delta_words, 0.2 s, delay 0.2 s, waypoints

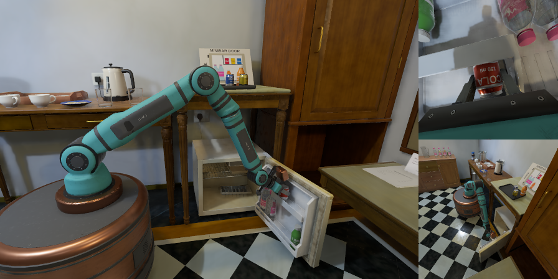R 422 629 1006, 78 57 27, -33 0 94, 51. Base. Camera 967, 0 31 95, 100 0 0

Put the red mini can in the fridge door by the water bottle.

R down 2 tipright 1 open 1 B500501500
